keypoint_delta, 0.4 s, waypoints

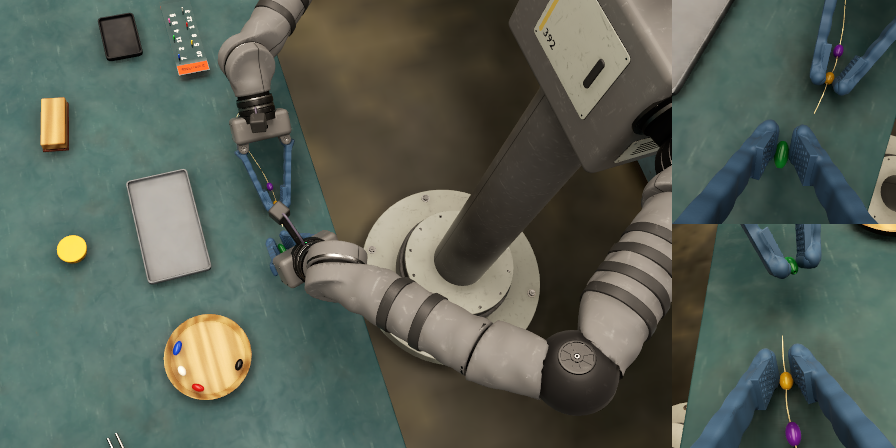R 15 1179 537, 25 58 -77, -95 0 -31, 9. L 24 1145 445, -30 83 48, 84 -1 54, 10. Camera 1203, 9 92 39, 99 -10 0

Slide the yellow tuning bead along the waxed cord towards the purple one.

R500500500496500498505500501 L497528524526499508529498524
